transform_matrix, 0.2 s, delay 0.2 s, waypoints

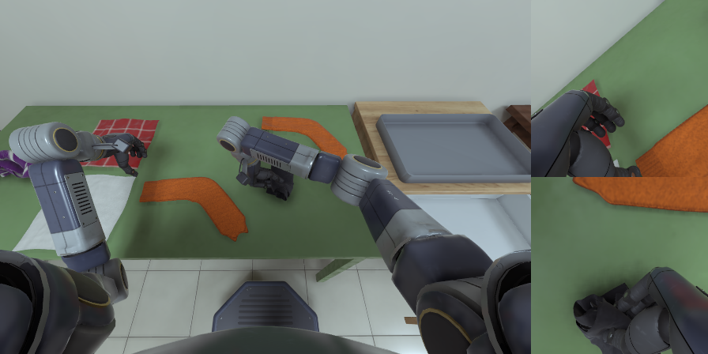R 462 -35 844, 6 -83 -55, -4 55 -84, 9, tips 16 30 126, 21 54 127, 2 53 126, -12 50 120, -28 49 109. L 474 375 932, 0 0 -100, -100 0 0, 53, tips 15 -13 125, 21 -81 126, 4 -81 125, -13 -81 122, -27 -83 109. Base. Head 0 56. Camera 105 2 1411, 56 0 -83, 0 -100 0
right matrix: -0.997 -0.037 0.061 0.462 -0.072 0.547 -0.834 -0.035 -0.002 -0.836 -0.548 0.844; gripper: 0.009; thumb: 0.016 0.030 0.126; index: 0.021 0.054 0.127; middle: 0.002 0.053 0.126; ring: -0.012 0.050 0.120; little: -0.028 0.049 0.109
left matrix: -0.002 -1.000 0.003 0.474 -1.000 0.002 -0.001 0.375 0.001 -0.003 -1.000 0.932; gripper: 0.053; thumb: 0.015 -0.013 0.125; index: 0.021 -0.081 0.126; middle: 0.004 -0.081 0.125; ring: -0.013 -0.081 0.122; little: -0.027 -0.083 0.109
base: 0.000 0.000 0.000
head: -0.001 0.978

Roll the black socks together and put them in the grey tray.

right matrix: -0.997 -0.045 0.056 0.462 -0.072 0.620 -0.781 -0.029 0.001 -0.783 -0.621 0.856; gripper: 0.048; thumb: 0.015 0.015 0.125; index: 0.020 0.079 0.124; middle: 0.004 0.077 0.125; ring: -0.013 0.077 0.121; little: -0.028 0.078 0.110
left matrix: -0.001 -1.000 -0.005 0.474 -1.000 0.001 0.001 0.374 -0.001 0.005 -1.000 0.933; index: 0.021 -0.080 0.125
